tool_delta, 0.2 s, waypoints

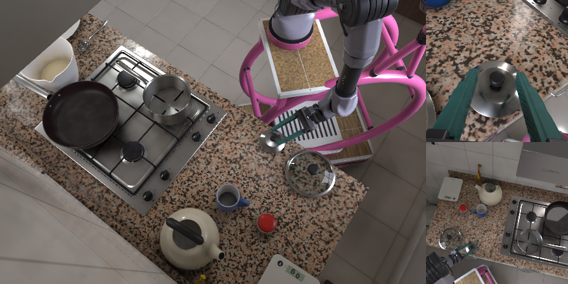R 216 1094 488, -79 56 -26, -31 0 95, 48. Camera 1148, -2 92 39, 100 2 0

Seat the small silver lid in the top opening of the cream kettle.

R495500513500500500500
